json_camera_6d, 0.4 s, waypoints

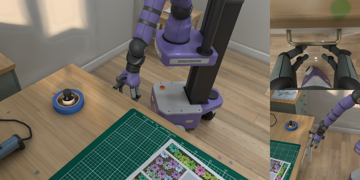R -47 47 1039, -24 86 44, -78 -44 43, 40, tips 18 -28 146, 18 28 146, -18 28 147, -18 -28 147. Camera 1373, 6 -75 -66
{"arm": {"position": [-0.047, 0.047, 1.039], "rotation": [-0.572, 0.244, -0.783, -0.784, -0.443, 0.434], "gripper": 0.040, "thumb": [0.018, -0.028, 0.146], "index": [0.018, 0.028, 0.146], "middle": [-0.018, 0.028, 0.147], "ring": [-0.018, -0.028, 0.147]}}

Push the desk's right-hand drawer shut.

{"arm": {"position": [-0.051, 0.049, 1.033], "rotation": [-0.569, 0.252, -0.783, -0.789, -0.438, 0.432], "gripper": 0.039, "thumb": [0.019, -0.030, 0.147], "index": [0.018, 0.026, 0.146], "middle": [-0.018, 0.028, 0.147], "ring": [-0.018, -0.028, 0.147]}}
